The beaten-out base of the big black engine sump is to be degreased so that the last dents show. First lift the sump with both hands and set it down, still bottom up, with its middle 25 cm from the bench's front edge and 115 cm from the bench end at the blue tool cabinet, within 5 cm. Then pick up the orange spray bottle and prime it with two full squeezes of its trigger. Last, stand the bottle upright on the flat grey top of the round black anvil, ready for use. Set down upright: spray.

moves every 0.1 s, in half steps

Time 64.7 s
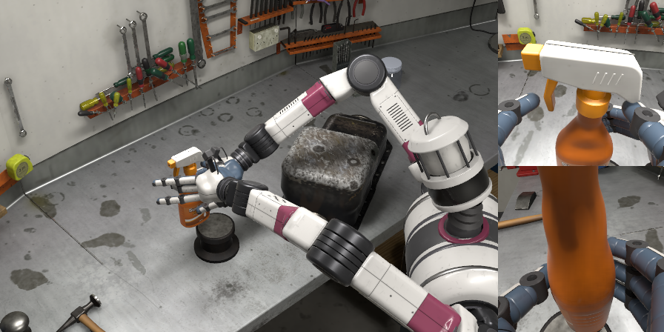C540 R459818592426541446441500581044t500469644i523529646m500531647r477532646e570755637 L459790585436528572575500566078t500549645i523402634m500453646r477398629e538750481

L544480452
L551478444i500496496
L550478445
L536484457i500496496
L525490473i500498498
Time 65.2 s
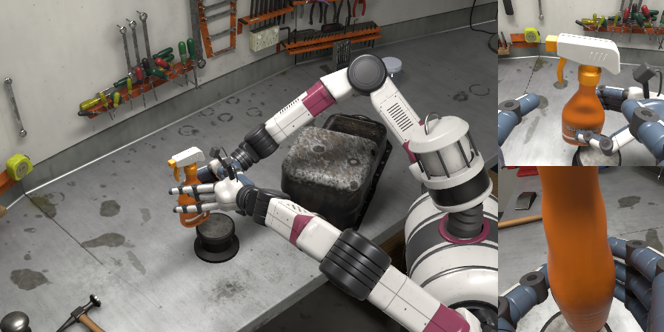C540 R459818592426541446441500581044t500469644i523529646m500531647r477532646e570755637 L470785573436527572575500566077t500548645i523401632m500453646r477398629e542742466

L511496488
L505498497
hold
Li500498498
Li500495496
R507498503500496500500 L500498497
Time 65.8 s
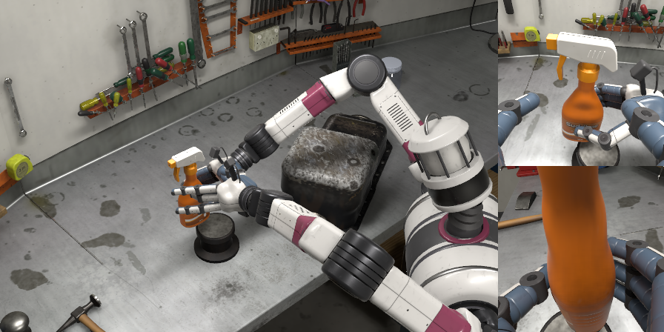C540 R459818592426541446441500581044t500469644i523529646m500531647r477532646e570755637 L471784572437528572575500566077t500548645i523402633m500453646r477398629e543740464

R517502507501488502500 L504498495
R534508513501476502500 L509496489t500502500m500498500
R550516519501464502500e498498497 L516492484i500498498
R550520519501462502500e497506502 L519490479t500505500m500496500
R539524514501470502500e496514508 L522490475
